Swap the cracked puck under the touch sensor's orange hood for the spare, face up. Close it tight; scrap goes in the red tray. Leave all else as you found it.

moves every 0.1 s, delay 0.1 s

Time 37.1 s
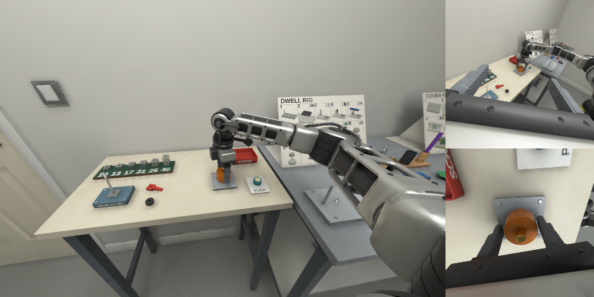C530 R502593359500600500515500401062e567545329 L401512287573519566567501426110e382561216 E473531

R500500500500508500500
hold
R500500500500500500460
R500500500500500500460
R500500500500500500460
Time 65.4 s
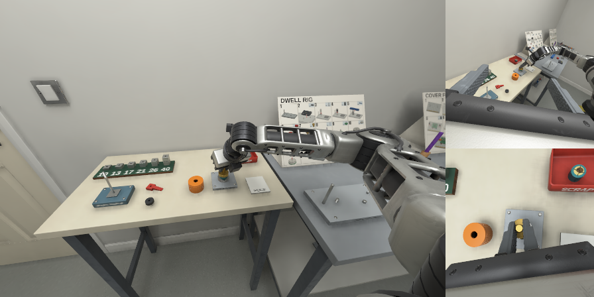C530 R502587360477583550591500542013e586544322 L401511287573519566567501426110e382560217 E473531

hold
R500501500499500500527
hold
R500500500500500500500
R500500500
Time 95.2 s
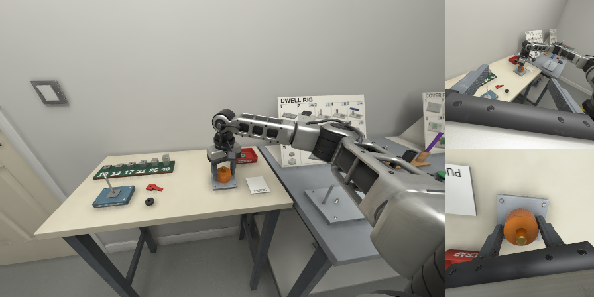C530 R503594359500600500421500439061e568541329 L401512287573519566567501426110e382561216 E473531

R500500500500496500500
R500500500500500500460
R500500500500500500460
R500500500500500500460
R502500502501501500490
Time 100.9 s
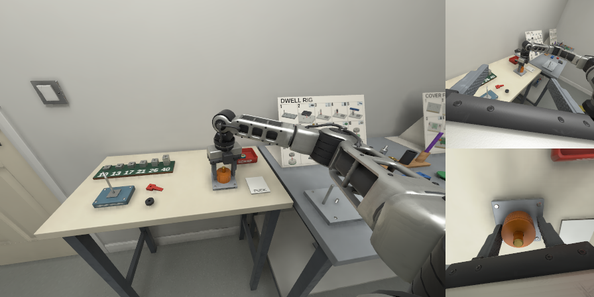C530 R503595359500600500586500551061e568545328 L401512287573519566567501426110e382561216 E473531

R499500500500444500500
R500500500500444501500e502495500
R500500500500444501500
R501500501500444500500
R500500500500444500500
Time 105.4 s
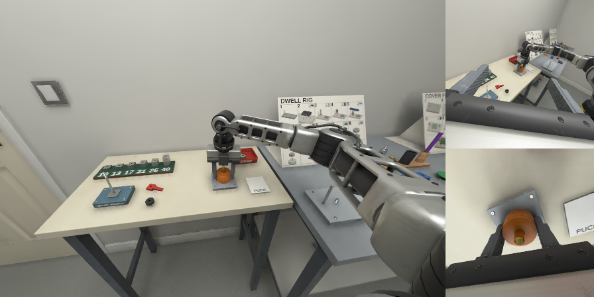C530 R503595358500600500598500479053e568546329 L401512287573519566567501426110e382561217 E473531

R502500504500552500500
R502500504500543500500
R502500504500535499500
R502500504500531499500
R501500503500530499500e500498500
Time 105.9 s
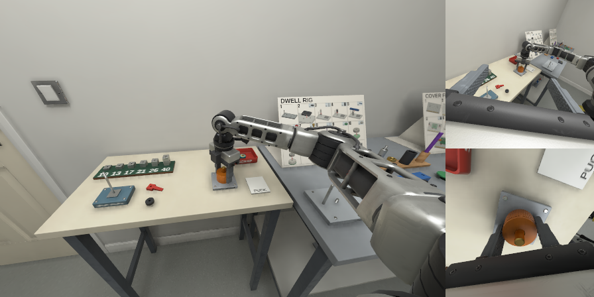C530 R503595359500600500554500416052e568547328 L401512287573519566567501426110e382561216 E473531

R499500501500530500500
R499500501500528500500
R499500502500519500500
hold
hold
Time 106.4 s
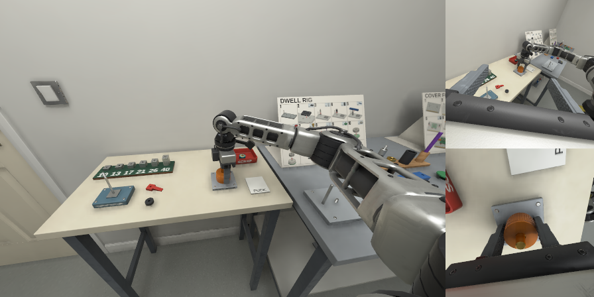C530 R504595359500600500518500402053e568547328 L401512287573519566567501426110e382561216 E473531

R499500500500500500500
hold
hold
hold
R500500500
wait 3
R500500500500500500521
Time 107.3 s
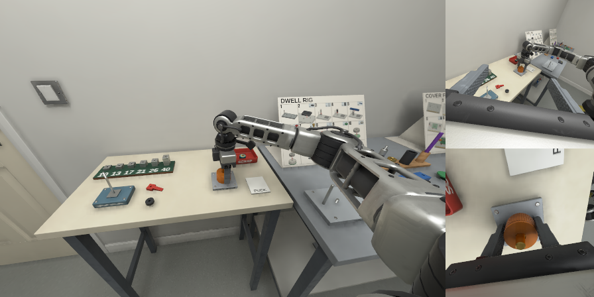C530 R504595359501600500518500402052e569546328 L401512287573519566567501426110e382561216 E473531

hold
hold
hold
hold
R498496500500502500500
R496488501500504501500
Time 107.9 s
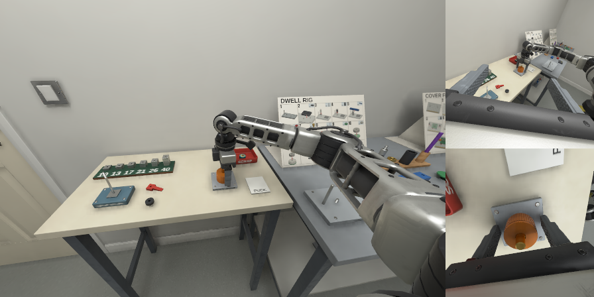C530 R504595359501600500517500402073e569546328 L401512287573519566567501426110e382561216 E473531

R496476501
R499465501501500500500
R501464497504497501500
R502470493508493503500
R504478492511491504500
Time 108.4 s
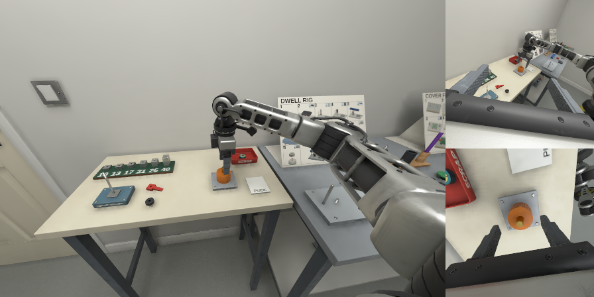C530 R504579358497600506520507402073e570540328 L401512287573519566567501426110e382561216 E473531

R504484492512490505500
R504488491513490504500
R505490490514490504500
R504490490514490503500
R504491491513490503500
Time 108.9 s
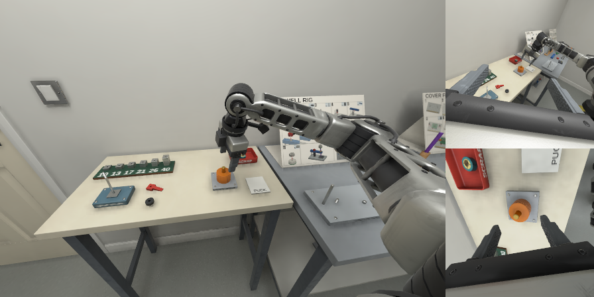C530 R506572353487595530536533413073e582539324 L401512287573519566567501426110e382561216 E473531

R504491492513491502500
R504492492511493501500
R503494494509495501500
R502496496506496501500
R501498498
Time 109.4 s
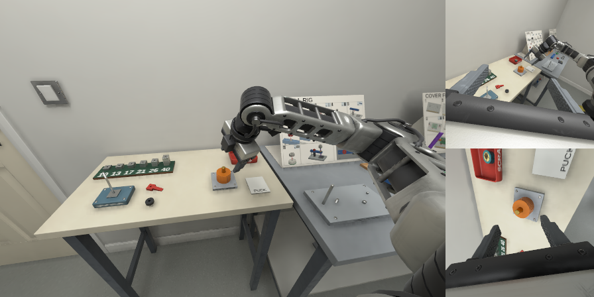C530 R508568349479587545545549425073e589539321 L401512287573519566567501426110e382561216 E473531

R500499499501499500500
hold
hold
hold
hold
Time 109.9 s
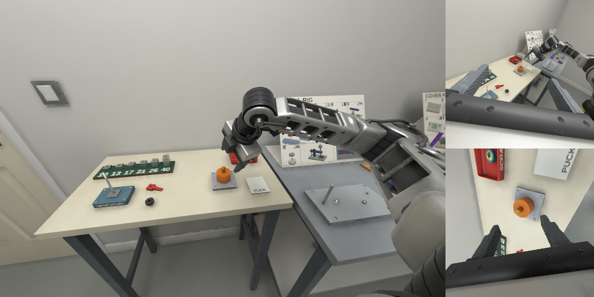C530 R508568349479586546546550426073e589539320 L401512287573519566567501426110e382561216 E473531

hold
hold
hold
hold
hold
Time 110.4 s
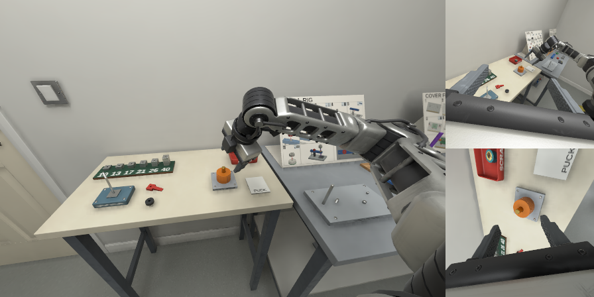C530 R508568349479587546545550426073e589539320 L401512287573519566567501426110e382561216 E473531

done
